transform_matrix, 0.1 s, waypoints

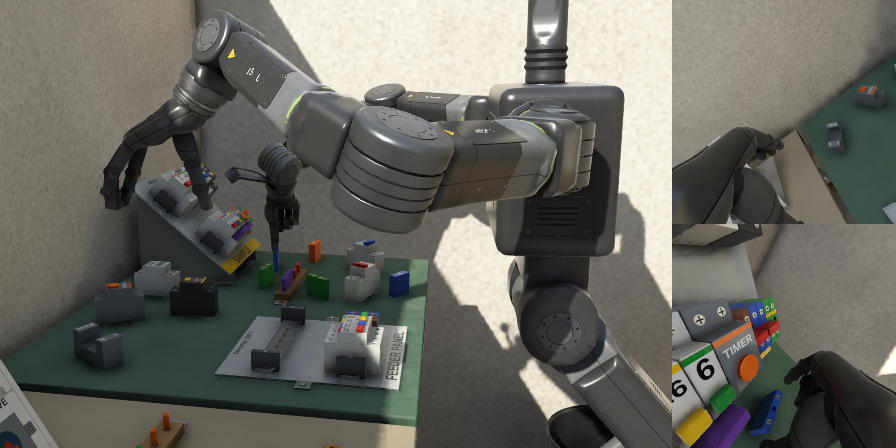R 531 -316 66, 0 0 -100, 21 -98 0, 48, tips 15 4 124, 15 90 126, 6 43 74, -10 41 66, -22 39 59. L 524 295 285, 0 0 -100, -100 0 0, 96, tips 15 12 123, 21 -106 124, 4 -106 125, -13 -107 122, -28 -104 102. Base. Camera 159 1099 458, 16 -96 -23, -99 -16 1
right matrix: 0.977 0.213 0.001 0.531 0.213 -0.977 0.000 -0.316 0.001 0.000 -1.000 0.066; gripper: 0.048; thumb: 0.015 0.004 0.124; index: 0.015 0.090 0.126; middle: 0.006 0.043 0.074; ring: -0.010 0.041 0.066; little: -0.022 0.039 0.059
left matrix: 0.001 -1.000 -0.002 0.524 -1.000 -0.001 0.000 0.295 0.000 0.002 -1.000 0.285; gripper: 0.096; thumb: 0.015 0.012 0.123; index: 0.021 -0.106 0.124; middle: 0.004 -0.106 0.125; ring: -0.013 -0.107 0.122; little: -0.028 -0.104 0.102
base: 0.000 0.000 0.000

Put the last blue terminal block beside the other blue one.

right matrix: 0.975 0.224 0.000 0.531 0.224 -0.975 -0.001 -0.317 0.000 0.001 -1.000 0.059; gripper: 0.044; thumb: 0.015 0.008 0.124; index: 0.015 0.088 0.126; ring: -0.010 0.041 0.067; little: -0.021 0.039 0.059
left matrix: 0.001 -1.000 -0.001 0.524 -1.000 -0.001 0.001 0.295 -0.001 0.001 -1.000 0.284
